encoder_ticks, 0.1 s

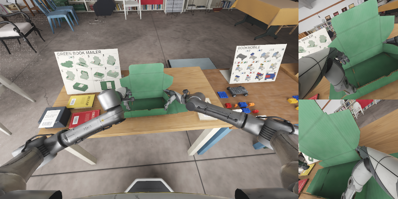R joints 36 46 -60 96 74 -16 64, 638 -81 59, -15 90 -41, 97 6 -23, 104, tips 6 -40 114, 25 143 112, 6 143 112, -11 143 109. L joints 27 36 -50 123 6 -82 78, 581 114 122, 14 -21 -97, -99 -12 -11, 81, tips 11 -3 134, 25 -100 135, 6 -100 135, -12 -100 131. Torso joints 787. Base. Head 0 50. Camera 130 -1 681, 64 0 -77, -1 -100 0
2456,2573,1360,3137,2894,1866,2779,104,6,-40,114,25,143,112,6,143,112,-11,143,109,2351,2455,1475,3448,2114,1118,2930,81,11,-3,134,25,-100,135,6,-100,135,-12,-100,131,787,0,0,2048,2043,2620

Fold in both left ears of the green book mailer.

2451,2569,1356,3130,2900,1886,2755,104,6,-39,115,25,142,113,6,142,113,-11,142,109,2305,2489,1483,3451,2045,1189,2954,81,11,-3,134,25,-99,135,6,-101,136,-12,-100,131,786,0,0,2048,2042,2620
